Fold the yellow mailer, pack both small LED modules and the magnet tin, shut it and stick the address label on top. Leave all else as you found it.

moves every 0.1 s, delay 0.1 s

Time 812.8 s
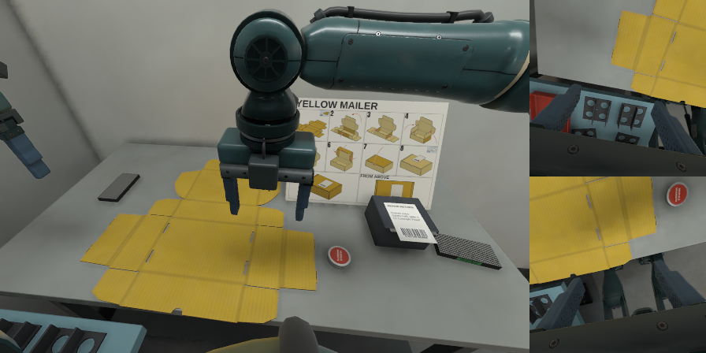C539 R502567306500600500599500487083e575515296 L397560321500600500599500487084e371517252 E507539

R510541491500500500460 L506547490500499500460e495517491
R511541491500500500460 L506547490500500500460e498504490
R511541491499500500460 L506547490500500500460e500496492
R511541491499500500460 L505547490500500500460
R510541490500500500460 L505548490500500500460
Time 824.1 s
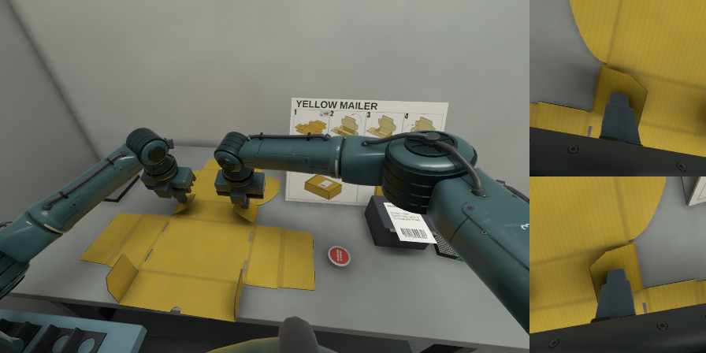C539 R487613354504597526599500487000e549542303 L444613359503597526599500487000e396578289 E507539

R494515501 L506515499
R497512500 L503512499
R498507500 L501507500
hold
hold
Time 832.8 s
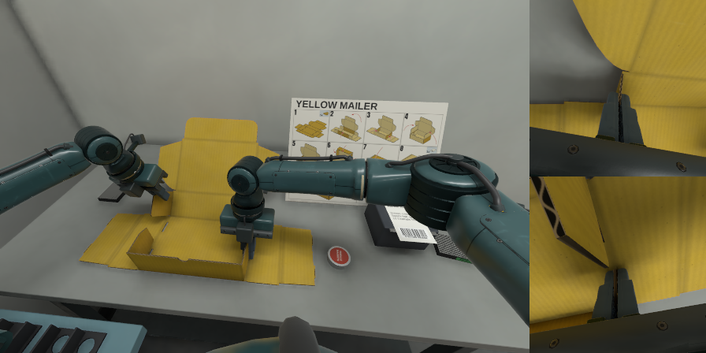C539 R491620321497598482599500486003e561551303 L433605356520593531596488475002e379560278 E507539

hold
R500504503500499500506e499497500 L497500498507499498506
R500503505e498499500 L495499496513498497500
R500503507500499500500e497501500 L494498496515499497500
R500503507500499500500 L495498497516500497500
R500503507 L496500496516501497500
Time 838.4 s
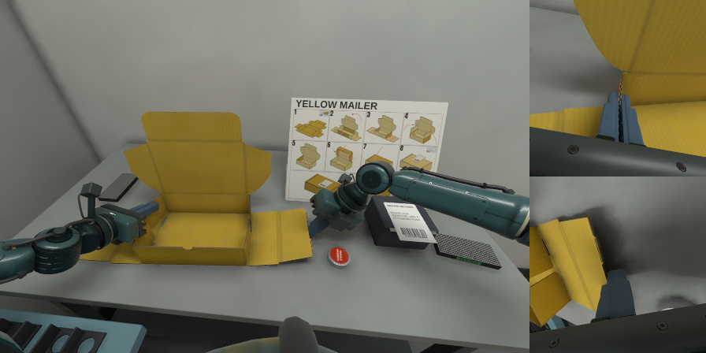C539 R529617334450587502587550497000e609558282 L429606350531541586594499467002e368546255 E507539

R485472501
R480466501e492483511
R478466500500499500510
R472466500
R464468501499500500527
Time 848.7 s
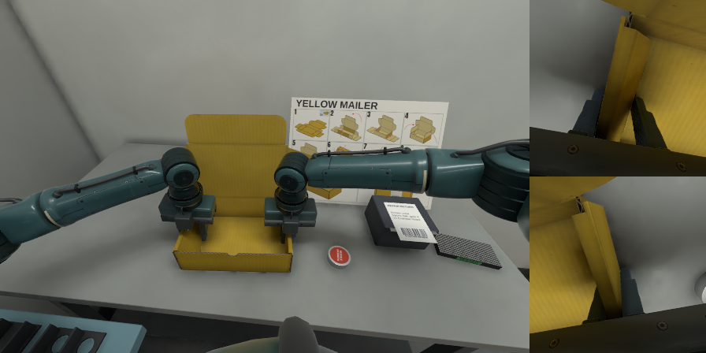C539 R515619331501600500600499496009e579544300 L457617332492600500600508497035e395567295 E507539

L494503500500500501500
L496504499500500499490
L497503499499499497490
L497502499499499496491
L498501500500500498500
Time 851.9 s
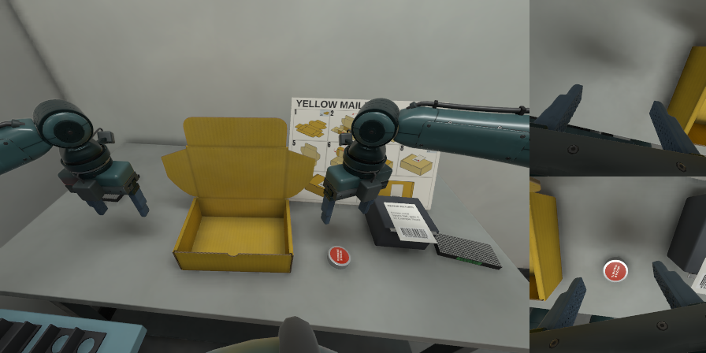C539 R548593329501600500595499532087e605531286 L420593332500600506600501494087e374550272 E507539

R548500498500485500500 L461500524502501500500
R549500498500485500500 L467500534503501500500
R549500497500484500500 L471501540503501500500
R549500497500484500500 L471501542503501500500
R549500498500485499500 L472500542503501500500
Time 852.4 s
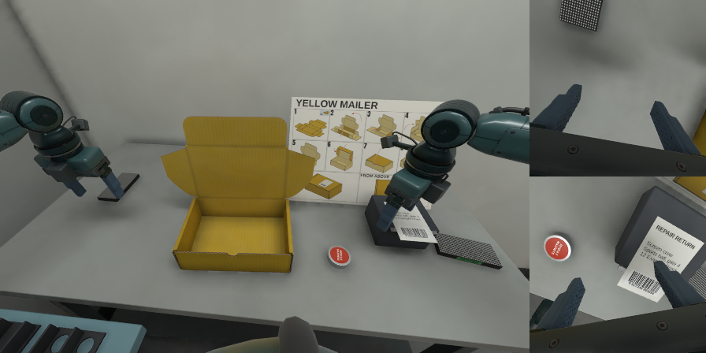C539 R575593327500600501581499558087e621533270 L400593348501599510600500492087e373549271 E507539

R548501498500485499500e514502476 L473502542503501500500
R549501497500484500500e513499475 L474510541503502501500
R549500497500484500500 L476519537503502501500
R549500497500485500500 L480528532503501500500
R549502498500485499500 L483534527503501500500
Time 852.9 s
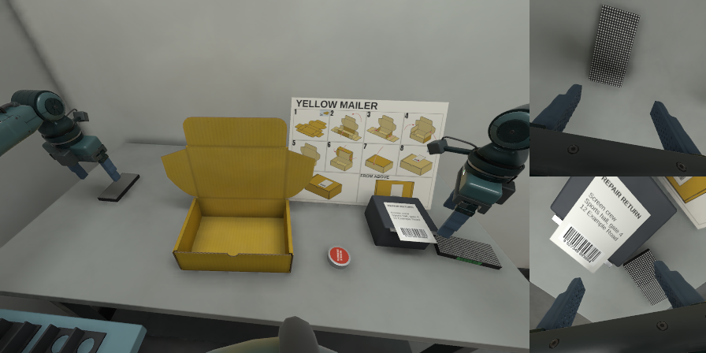C539 R602593325500600500561500579087e629535256 L386599369502599515599499489087e381553285 E507539

R546510498500484499500 L491523516
R543520497500484500500 L498508506
R537530497500485500500
R530533499501486499500
R517522500501491499500
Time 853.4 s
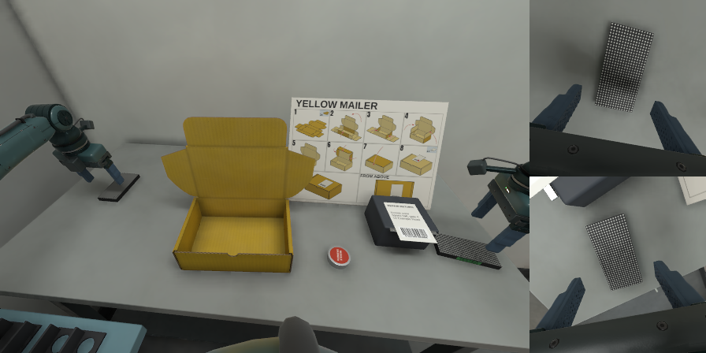C539 R625603323500600500537501593087e631539249 L382606375502598517599500488087e386556291 E507539

L500501500
R500500500
R499499500500500500500
R500500500
hold
R498502500500500500493
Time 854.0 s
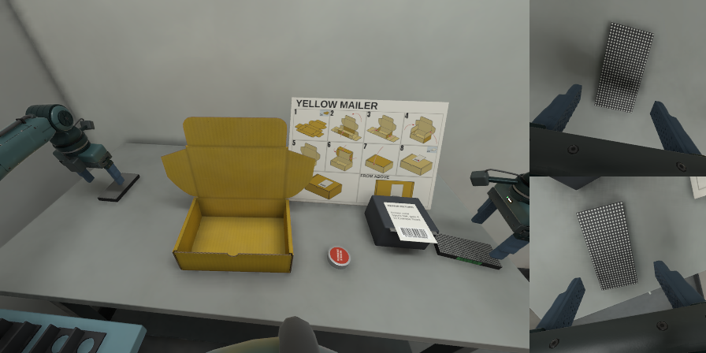C539 R628607323500600500531500595087e632541249 L382607375502598517599500488087e386556290 E507539

R489515501500501500500
R481528501e498504508
R486530500500501500500e498503508
R495523500e498505504
R500513500
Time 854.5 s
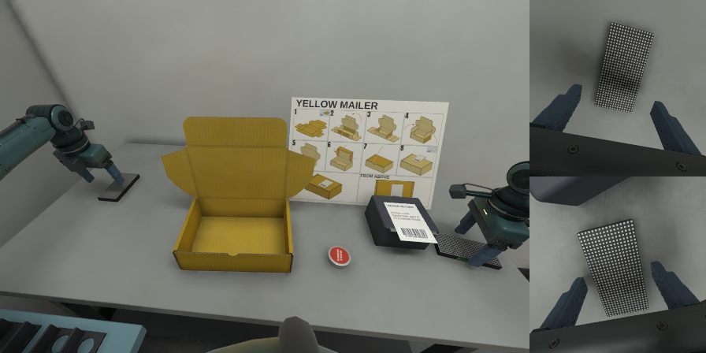C539 R622618323500600500532500595080e631542251 L383607375502598517599500488087e387556290 E507539

hold
hold
R500499500500500500477
hold
R500500500
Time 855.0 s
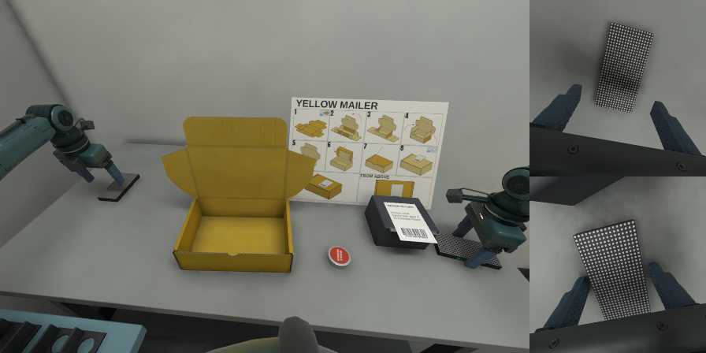C539 R622620323500600500533500595070e631544252 L383607375502598517599500488087e386556290 E507539

hold
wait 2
R500496500500500500496
R500478500
R499457500
R498448500500501500500
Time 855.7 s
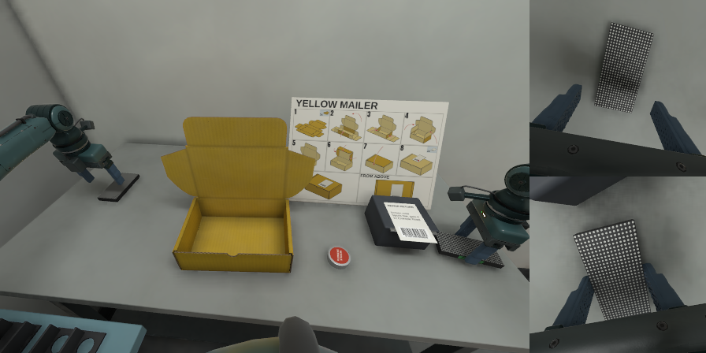C539 R622616323500600500533500595061e631543251 L382607375502598517599500488087e386556290 E507539

R493450500499502500500
R477463501499506500500e498487504
R461478502500511500500
R451490503500513500500
R449497503499512501500
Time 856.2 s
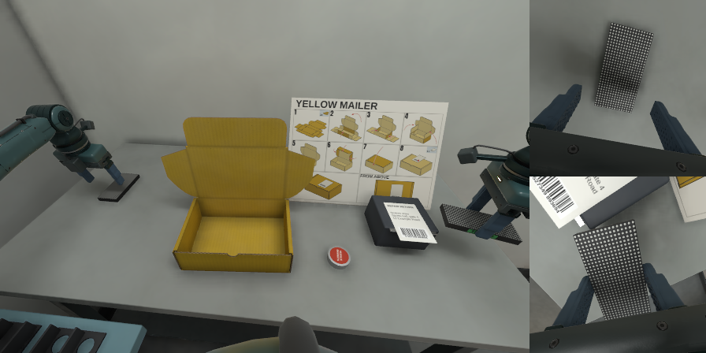C539 R613594324501600500542499591061e631537251 L383607375502598517599500488087e386556290 E507539

R448500503499512501500
R447501503500513501500e488493524
R447501502500513500500e487493524
R448499503500513500500e484495527
R448500503499513501500
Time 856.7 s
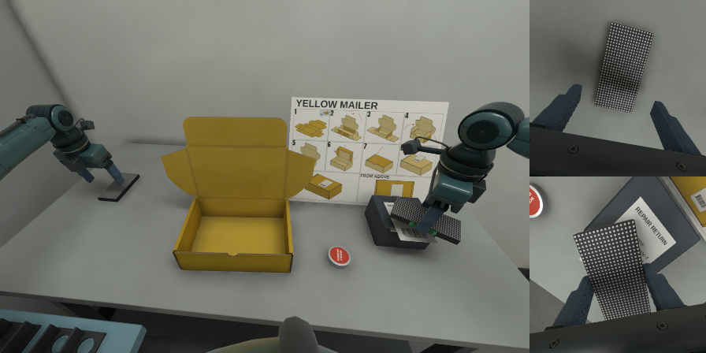C539 R584593326501600500562499579061e625534263 L383607375502598517599500488087e386556290 E507539

R449500503499513501500
R448500503500513500500
R448500503500512500500e473494529
R448500503500512500500
R449499503500513500500
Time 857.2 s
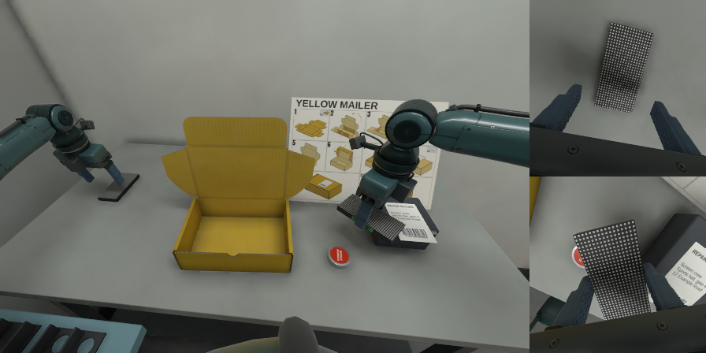C539 R555593328500600499579500562061e612532280 L383607375502598517599500488087e386556290 E507539

R448499503500513501500
R448500503500513501500
R449501503500512500500e461497522
R448500503501512500500e458497520
R448499504501513500500e457498517
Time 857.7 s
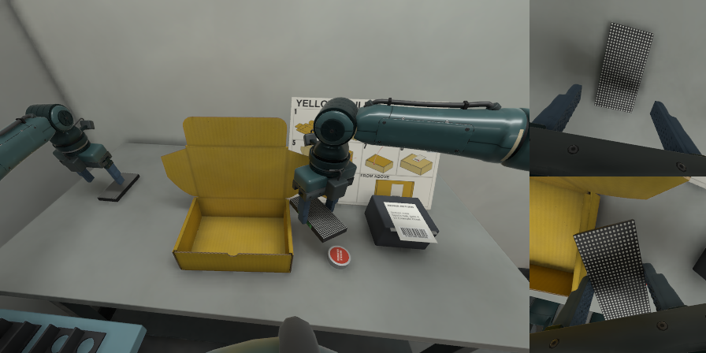C539 R527593330500600499591500541061e592531294 L383607375502598517599500488087e386556290 E507539

R448500503500513500500e453500515
R448500503500512500500e452501512
R447500503501512501500e453501508
R448499504501513501500e451502505
R450501504501513500500e451503501
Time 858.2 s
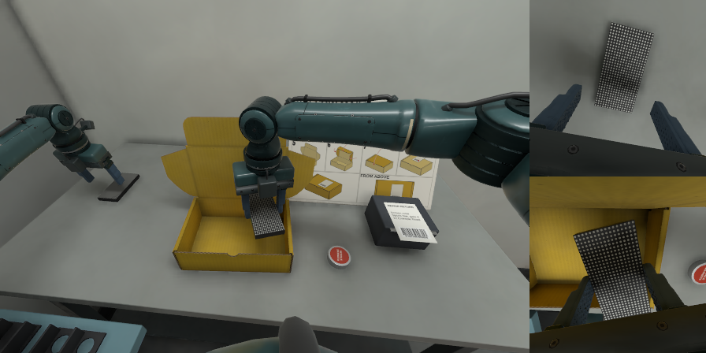C539 R498593332500600500598500518061e566531302 L383607375502598517599500488087e386556290 E507539

R455509503501512500500e453507499
R464517503500511501500e463510497
R480512502500507501500e479509498
R494504501e495503499
hold
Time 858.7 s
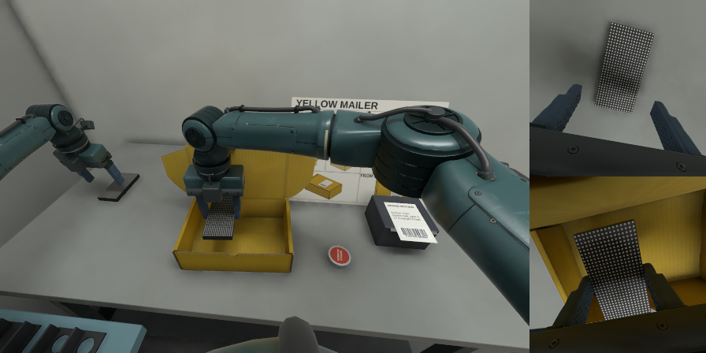C539 R476598333500600499600500497061e544535302 L383607375502598517599500488087e387556290 E507539

hold
R501518501
R501536501
R500542500
R500539500
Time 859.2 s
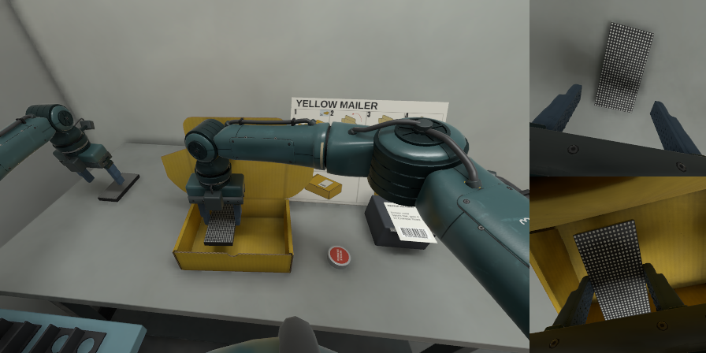C539 R476606333500600499600500497061e543539302 L383607375502598517599500488087e386556290 E507539

R500527500
R500515500501500500512
R500506500
hold
hold
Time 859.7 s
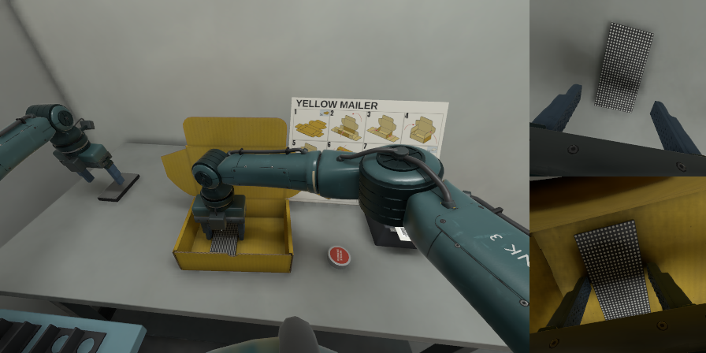C539 R476619333500600500600500497073e542547302 L383607375502598517599500488087e386556290 E507539

hold
hold
R500479500e502484501 L502515514500500500493
R500458500 L504529526
R502450500 L504531521
R506454498499500500504 L501524509500500501477
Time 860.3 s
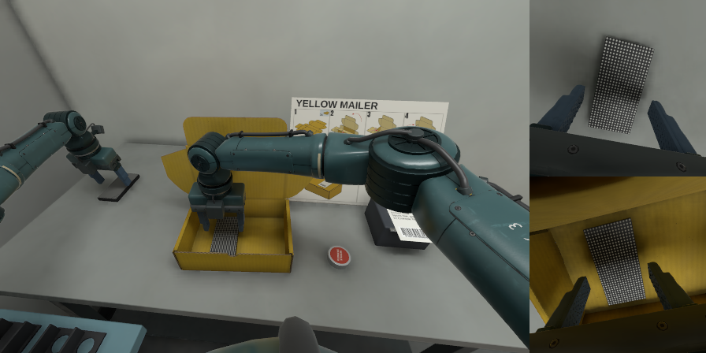C539 R476607333500600501600500497073e543541302 L384614382503599517599499488080e393558297 E507539

R520464495 L499513502
R535477493e538482502 L500501501
R544489491e547486500 L500479501
R547498490e548494498 L501458500
R548501490e548497495 L501448498
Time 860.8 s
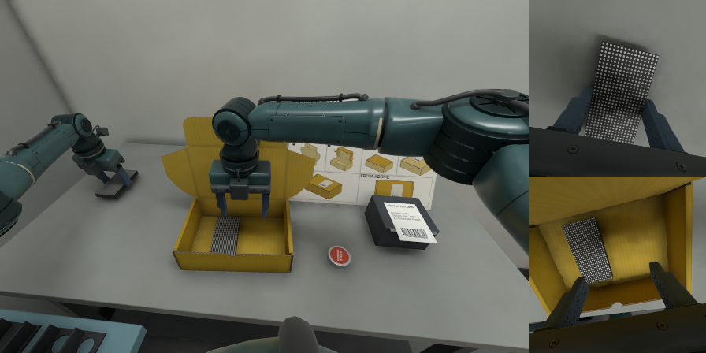C539 R493593330500600501600500497077e559530302 L384613383502599517599500488061e397558300 E507539

R549501490e546497492 L503451495500500500495
R546500491e544498489 L510465484
R543500491e540499487 L516479472500499499500e470496469
R543500491e539499485 L520489463500499499500e468499464
R546501491e541499481 L524496457
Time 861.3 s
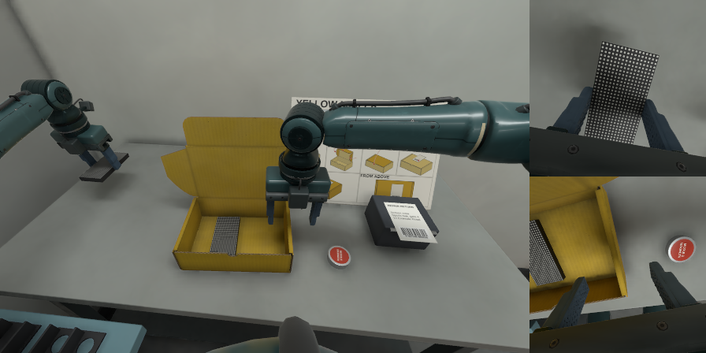C539 R518593325500600501600500497077e585529297 L389593374501598518599501489061e387551292 E507539

R546508491499501500500 L526500455499499499500
R543517492 L526501455
R538527493 L526501455500499499500
R532534494 L527501454
R520526496 L527500456499499499500
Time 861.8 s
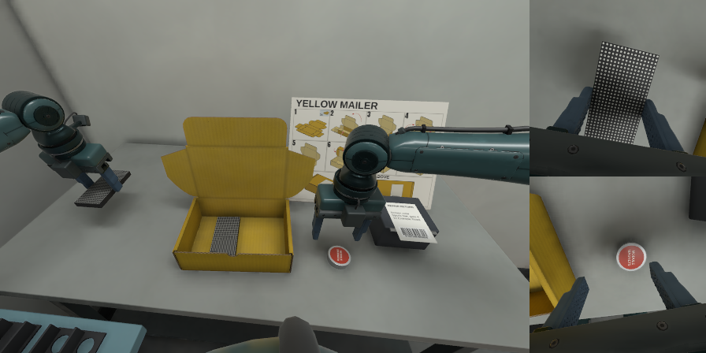C539 R541602320500600500600500496077e605533286 L402593349501598518600501491061e374550272 E507539

R508511498 L529500458499499499500
L535501466
L544501478499499499500
L550501491
L552501499500499500500
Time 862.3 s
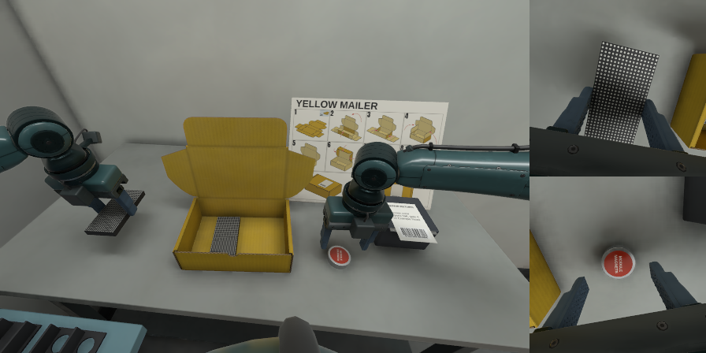C539 R545607319500600500600500496077e609536284 L422593332501599517600500493061e370547265 E507539

L553500502500499500500e521514541
L552500502500499499500e526514541
L552500502500499499500e529514540
L552501502
L552500502500499500500
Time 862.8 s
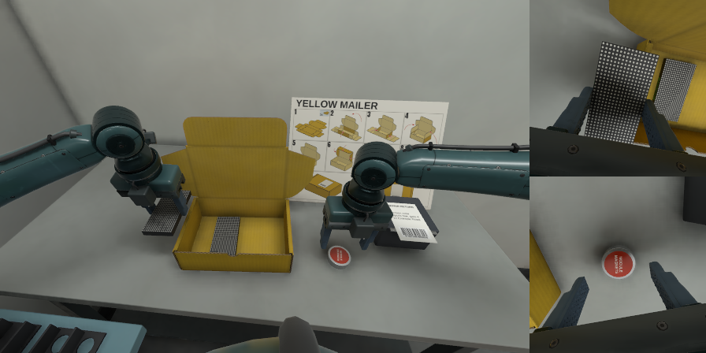C539 R545607319500600500600500496077e609536284 L450593332501599517600500494061e383555286 E507539

L551500501
L547506502500499500500
L541515502
L526514501500499499500
L510506500
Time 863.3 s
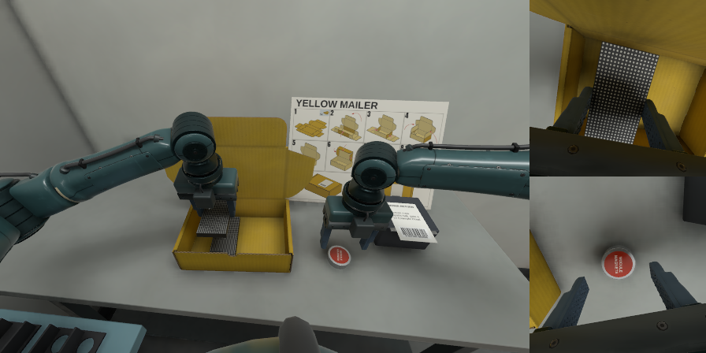C539 R544607319500600500600500496077e608536284 L475597333500599517600500496061e403562303 E507539

hold
hold
L499514500
L498529500
L497535500
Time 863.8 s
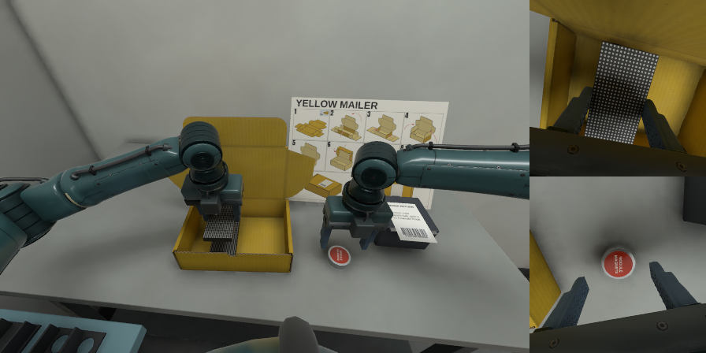C539 R544607319500600500600500496077e609536284 L476602333501599517600499497061e405564304 E507539

L498532500
L499523500
L499514500501500501512
L499506500
L501502500500500500500
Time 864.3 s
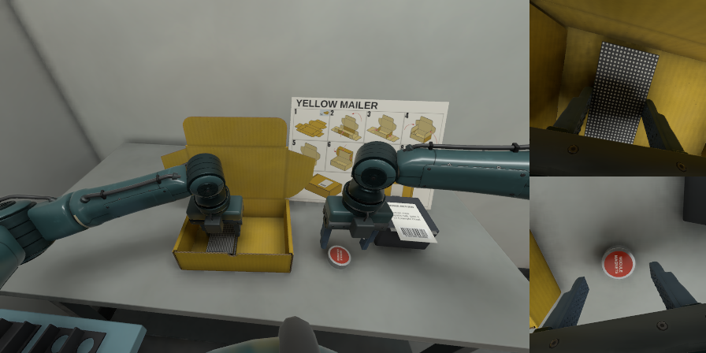C539 R545607319500600500600500496077e609536284 L475615333500598518600500497065e404570300 E507539

hold
L500500500
hold
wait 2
R501515501500500500492e498504502 L500479500e500488505
R501529501e496511504 L500459500
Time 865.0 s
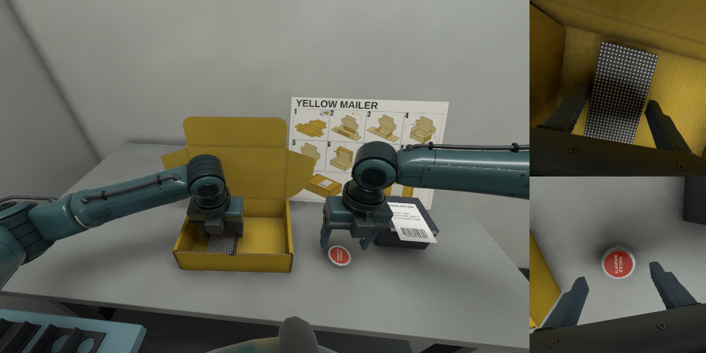C539 R545607319500600500600500496076e609536284 L475614333500599517600500497073e404570300 E507539

R501530500 L500452500
R501524500500500500477 L499457500499499499460e501479508
R500513500 L491470500495494496460e492483501
R500500500 L483484500492489493462
R500479500 L479491500490487491500
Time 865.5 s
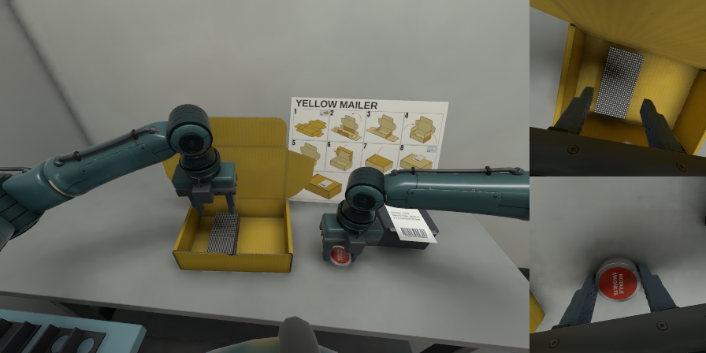C539 R545620319500600500600500496051e607542285 L472593333503599513600496503055e403559303 E507539

R500460500e504480496 L478493500490486490500
R499452500500500500495e504475495 L478493500490486490500
R496453501e499476498 L479492500491487491500
R483462504e488481507 L479493500490487491500
R469473508e476486517 L479492500490486491500
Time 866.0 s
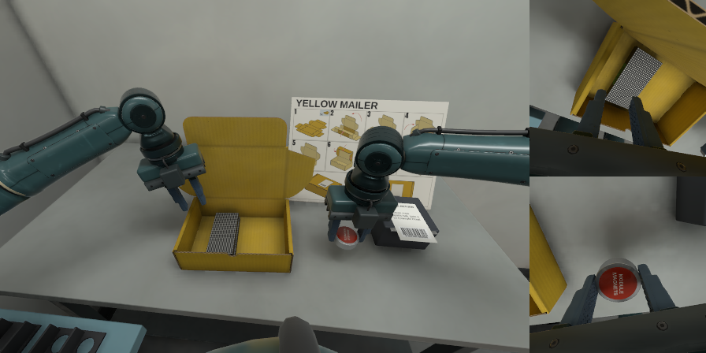C539 R543598320500600500600500496050e609533283 L461589333520598498594482530030e391558295 E507539

R460486510e466492523 L478493500490486491500
R455495512e461497524 L478492500490486491500
R454500512e460501522 L479492500491487491500
R453500512e457501520 L479492500491487491500
R453500512e456501517 L479492500490486491500
